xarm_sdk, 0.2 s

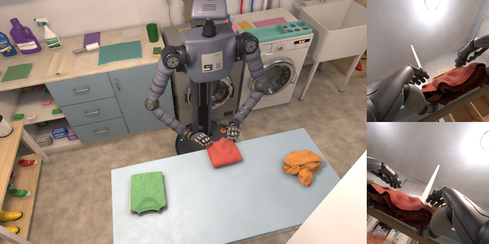R 415 -103 5, 90 41 -14, 13 6 99, 64, tips 15 7 124, 21 85 125, 4 87 125, -12 86 122, -27 85 110. L 416 27 5, 89 -43 -14, -12 6 -99, 62, tips 15 -12 125, 21 -92 126, 4 -87 125, -13 -87 122, -27 -88 109. Base. Camera 1254 -384 1237, -65 11 -75, 23 97 -6
right.set_servo_cartesian([414.6, -102.8, 4.7, 98.1, -0.1, 114.4])
right.set_gripper_position(565)
right.move_thumb(15.0, 7.1, 124.4)
right.move_index(21.0, 85.0, 125.3)
right.move_middle(3.7, 86.9, 125.2)
right.move_ring(-12.5, 85.8, 121.8)
right.move_little(-27.1, 85.3, 110.3)
left.set_servo_cartesian([416.3, 27.4, 4.7, -97.9, 0.1, -115.8])
left.set_gripper_position(550)
left.move_thumb(15.5, -12.2, 124.7)
left.move_index(20.8, -91.7, 125.9)
left.move_middle(4.0, -87.1, 125.3)
left.move_ring(-12.5, -87.3, 121.6)
left.move_little(-27.4, -88.5, 109.1)
base.move(0.0, 0.0, 0.0)

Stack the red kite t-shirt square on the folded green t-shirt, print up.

right.set_servo_cartesian([412.9, -103.2, 5.0, 98.5, 0.2, 114.4])
right.set_gripper_position(476)
right.move_thumb(15.5, 18.1, 123.9)
right.move_index(21.0, 79.6, 125.3)
right.move_middle(3.7, 85.0, 125.2)
right.move_ring(-12.5, 80.9, 121.8)
right.move_little(-27.6, 82.9, 109.2)
left.set_servo_cartesian([414.3, 27.4, 5.7, -98.4, 0.1, -115.8])
left.set_gripper_position(495)
left.move_thumb(14.6, -12.3, 124.7)
left.move_index(20.8, -82.2, 125.5)
left.move_middle(4.0, -82.3, 125.3)
left.move_ring(-12.5, -82.8, 121.7)
left.move_little(-27.5, -83.8, 109.5)
